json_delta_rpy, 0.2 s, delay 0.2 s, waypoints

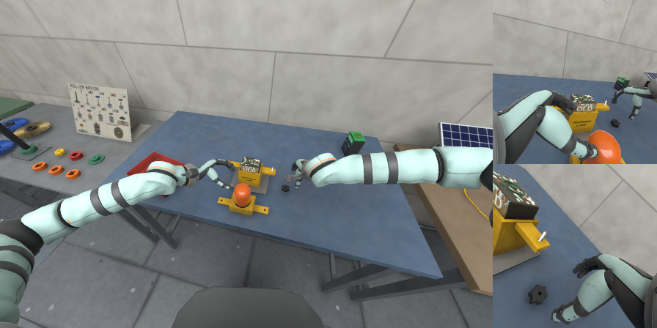R 520 -166 905, 7 6 -100, 100 -6 7, 67, tips 13 -1 105, 18 79 105, 4 79 105. L 463 69 971, -7 -81 -58, -100 8 0, 66, tips 13 0 104, 18 -78 105, 3 -78 105. Base. Camera 130 4 1391, 68 2 -73, 3 -100 0

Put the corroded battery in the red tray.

{"right": {"position": {"x": 27.9, "y": -53.5, "z": 11.6}, "rotation": {"roll": 7.7, "pitch": -5.6, "yaw": -15.2}, "thumb": {"thumb_x": 0.1, "thumb_y": 0.1, "thumb_z": 0.0}, "index": {"index_x": -0.2, "index_y": 0.2, "index_z": 0.3}, "middle": {"middle_x": 0.0, "middle_y": 0.2, "middle_z": 0.0}}, "left": {"position": {"x": 83.9, "y": -16.4, "z": 9.3}, "rotation": {"roll": 0.7, "pitch": -0.1, "yaw": -4.0}, "thumb": {"thumb_x": 0.1, "thumb_y": -0.3, "thumb_z": 0.0}, "index": {"index_x": 0.0, "index_y": -0.2, "index_z": 0.0}, "middle": {"middle_x": 0.0, "middle_y": -0.2, "middle_z": 0.0}}, "base": {"forward": 0.0, "left": -0.4, "turn_left": 0.0}}
